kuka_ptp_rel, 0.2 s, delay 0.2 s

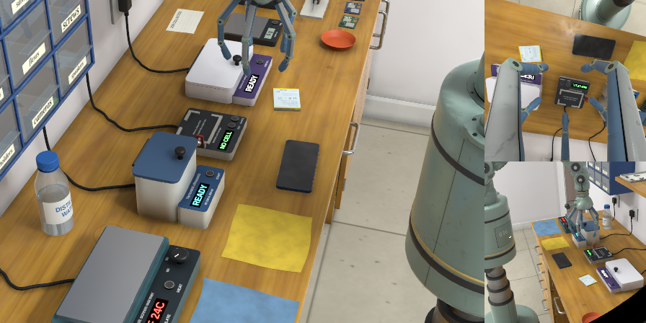R joints -28 18 9 16 -11 19 -74, 542 162 197, 0 1 -100, -5 100 1, 110, tips 0 -64 192, 57 -19 192, 35 48 192, -35 48 192, -57 -19 192. Torso joints 250. Camera -585 888 996, 66 -41 -63, -51 -86 3

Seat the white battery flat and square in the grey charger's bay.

PTP_REL {A1 1.77, A2 1.63, A3 1.68, A4 -1.33, A5 0.27, A6 0.09, A7 -6.26}
GRIP(108.7)
SET_thumb({thumb_x 0.0, thumb_y 2.0, thumb_z 0.0})
SET_index({index_x 2.3, index_y -1.1, index_z 0.0})
SET_middle({middle_x 2.2, middle_y 1.5, middle_z 0.0})
SET_ring({ring_x -2.2, ring_y 1.5, ring_z 0.0})
SET_little({little_x -2.3, little_y -1.1, little_z 0.0})
